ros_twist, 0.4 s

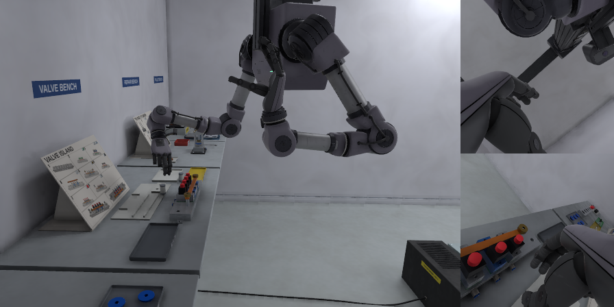R 415 -256 141, 0 0 -100, -11 99 0, 34, tips 15 22 124, 23 71 125, 5 72 125, -11 40 66, -27 38 59. L 244 280 574, 76 -18 62, 61 -13 -78, 96, tips 15 12 123, 26 -105 124, 5 -106 125, -16 -106 122, -40 -102 103. Base. Camera 518 1089 545, -27 -93 -24, -96 27 1

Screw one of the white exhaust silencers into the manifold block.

right_twist: {linear: {x: 0.000, y: 0.000, z: 0.000}, angular: {x: 0.00, y: 0.00, z: 0.00}}
right_gripper: {position: 0.034}
right_thumb: {thumb_x: 0.000, thumb_y: 0.000, thumb_z: 0.000}
right_index: {index_x: 0.000, index_y: 0.000, index_z: 0.000}
right_middle: {middle_x: 0.000, middle_y: 0.000, middle_z: 0.000}
right_ring: {ring_x: 0.000, ring_y: 0.000, ring_z: 0.000}
right_little: {little_x: 0.000, little_y: 0.000, little_z: 0.000}
left_twist: {linear: {x: 0.000, y: 0.000, z: 0.000}, angular: {x: 0.00, y: 0.00, z: 0.00}}
left_gripper: {position: 0.096}
left_thumb: {thumb_x: 0.000, thumb_y: 0.000, thumb_z: 0.000}
left_index: {index_x: 0.000, index_y: 0.000, index_z: 0.000}
left_middle: {middle_x: 0.000, middle_y: 0.000, middle_z: 0.000}
left_ring: {ring_x: 0.000, ring_y: 0.000, ring_z: 0.000}
left_little: {little_x: 0.000, little_y: 0.000, little_z: 0.000}
cmd_vel: {linear: {x: 0.025, y: -0.163}, angular: {z: 0.000}}
